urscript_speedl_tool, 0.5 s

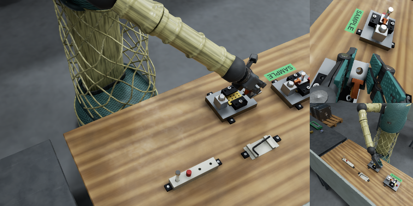R 379 1000 860, 56 74 36, 54 0 -84, 30. Base. Camera 1123, 0 79 61, 100 0 0

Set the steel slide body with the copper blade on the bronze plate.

speedl(in_tool([-0.023, 0.001, 0.055, -0.09, -0.01, 0.09]), a=5)
rq_move(254)
set_base([0.000, 0.000, 0.000])
